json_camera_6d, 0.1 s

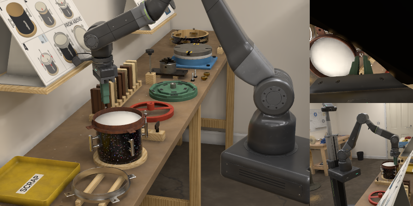R -167 -14 1742, 3 93 36, -35 -32 88, 10. Base. Camera 1618, -3 -93 -36
{"arm": {"position": [-0.167, -0.014, 1.742], "rotation": [-0.935, 0.156, -0.318, -0.353, -0.324, 0.878], "gripper": 0.010}, "base": [0.000, 0.000, 0.000]}

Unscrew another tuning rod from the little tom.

{"arm": {"position": [-0.167, -0.012, 1.744], "rotation": [-0.936, 0.154, -0.318, -0.352, -0.324, 0.878], "gripper": 0.010}, "base": [0.000, 0.000, 0.000]}
